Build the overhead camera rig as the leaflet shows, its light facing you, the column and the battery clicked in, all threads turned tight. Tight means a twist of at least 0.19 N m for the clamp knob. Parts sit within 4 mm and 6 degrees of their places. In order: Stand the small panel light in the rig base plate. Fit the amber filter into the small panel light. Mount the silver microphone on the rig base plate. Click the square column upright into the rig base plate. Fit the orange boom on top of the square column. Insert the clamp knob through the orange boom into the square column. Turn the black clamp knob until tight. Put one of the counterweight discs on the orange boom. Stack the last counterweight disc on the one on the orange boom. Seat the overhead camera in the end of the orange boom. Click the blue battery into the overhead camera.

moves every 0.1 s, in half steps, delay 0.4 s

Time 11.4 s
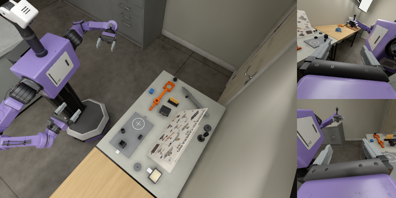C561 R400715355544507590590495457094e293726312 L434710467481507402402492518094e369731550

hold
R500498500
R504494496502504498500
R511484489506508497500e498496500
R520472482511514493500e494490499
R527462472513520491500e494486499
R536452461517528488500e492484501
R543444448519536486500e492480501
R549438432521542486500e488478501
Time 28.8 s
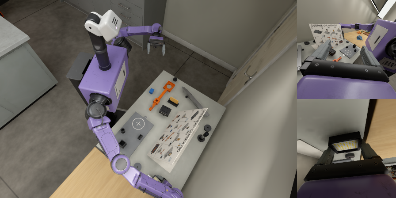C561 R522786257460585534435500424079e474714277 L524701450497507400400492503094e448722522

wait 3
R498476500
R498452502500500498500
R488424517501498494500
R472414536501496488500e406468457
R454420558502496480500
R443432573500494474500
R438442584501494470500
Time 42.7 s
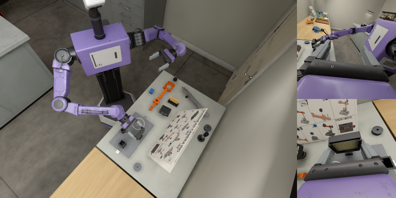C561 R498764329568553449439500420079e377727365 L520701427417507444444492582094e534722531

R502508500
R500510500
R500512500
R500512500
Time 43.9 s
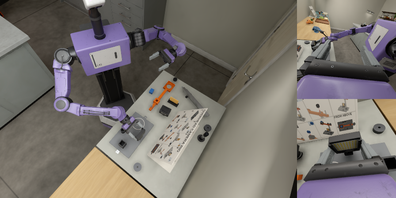C561 R499769329567553448439500421079e379729366 L520701427417507444444492582094e534722531

R500512500
R500508500
hold
hold
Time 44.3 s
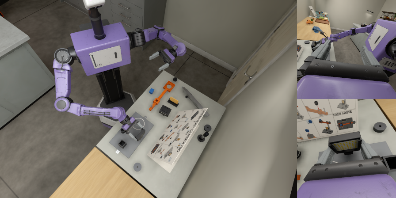C561 R499771329567553448439500421079e379730366 L520701427417507444444492582094e534722531

hold
R500502498500500500515
hold
hold
R500500500
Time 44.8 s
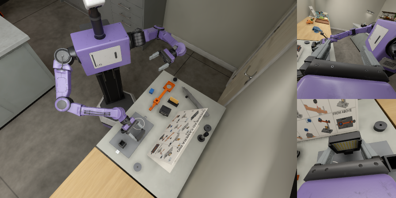C561 R499772329567553448439500421079e379731367 L520701427417507444444492582094e534722531

hold
hold
hold
R483486512 L509492495506494503460
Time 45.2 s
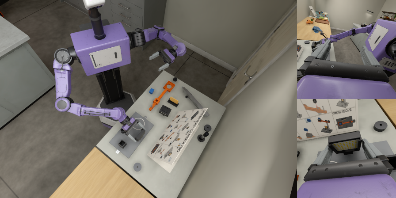C561 R499773329567553448439500421094e379731367 L520701427417507444444492582094e534722531

R463472525500500502500 L519486488512486505460
R438460534505502507500 L530478483519476508460
R423456531513506513500 L534474479523470508500
R420464514520510522500 L538474478525466508500
R428476499526510527500 L540480476527466507500
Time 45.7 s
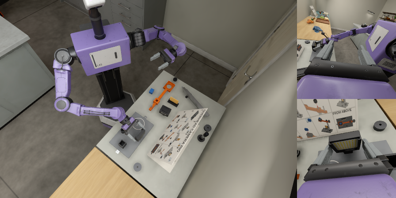C561 R497771330567553448439500421094e378731367 L521700426419507442442490581061e534722531

R439488488527510531500 L542486476527466507500
R443492485527512531500 L543490474528466505500
R451492487524510526500 L540494476528466505500
R459492490520508522500e501474492 L538498478530466503500
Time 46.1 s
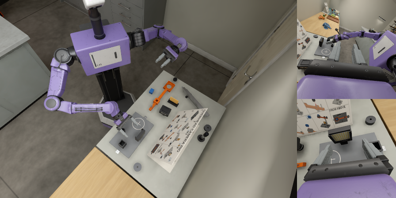C561 R484764334560563450436500424094e368724364 L528696422430513430429476566037e534720532

R471494493515506515500 L538502480530468503500
R480496494509504511500 L538506480530468501500e516456502
L538510480532468499500
L538514480532468499500
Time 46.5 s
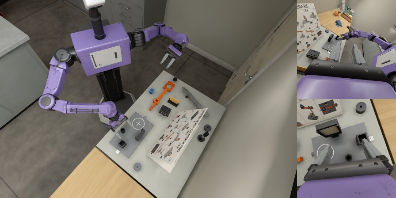C561 R475763332545578457431500428094e366715361 L535694418444523421419464547037e536716532

L536518481532468497500
L534522481532470497500
L534524483533470495500
L534528483533470495500
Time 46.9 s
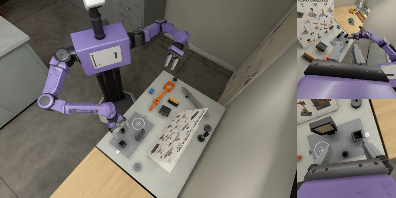C561 R471762331538584461429499429094e366712360 L543696414463542417412456518037e539708532

L534534485533470493500
L532540485533470493500
L527546487533470493500
L525552486531470493500
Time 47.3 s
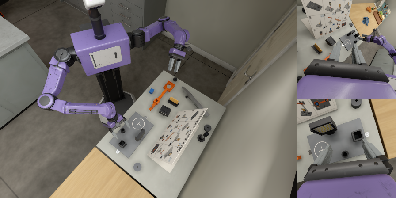C561 R470762331538584461429499429094e366712360 L550700411479559422410457491037e544701529

L523562486529468491500
L523572486529468489500
L519582488527468489500
L517592488527466487500
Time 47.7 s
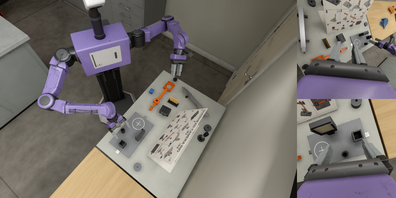C561 R470762331538584461429499429094e366712360 L555708408496575434413465465037e549695523

L513604489526466484500
L511614489524466484500
L505622490520468482500
L503622492518470482500
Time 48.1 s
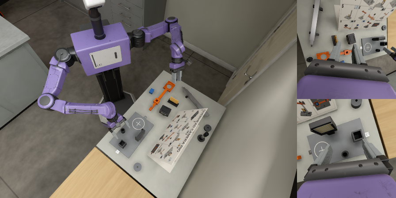C561 R470762331538584461429499429094e366712360 L560721405513586450421478443037e555693516

L499608494514474483500
L499590494509480487500
L496566496507486491500
L496544500505492494500
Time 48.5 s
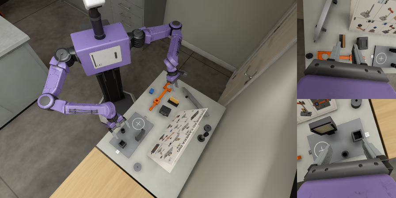C561 R471762331538584461429499429094e366712360 L561743403531589468434496425037e560693505

L498522500502496496500
hold
hold
hold
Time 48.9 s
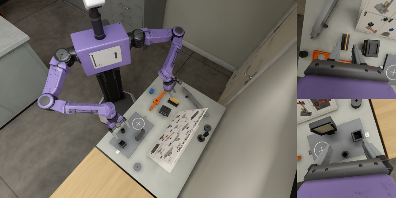C561 R471762331538584461429499429094e366712360 L561759402541588478444506417037e564697494

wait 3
L511512495493500505500
L521526490489500507500
L527544489489500507500
L527550489
L521544490
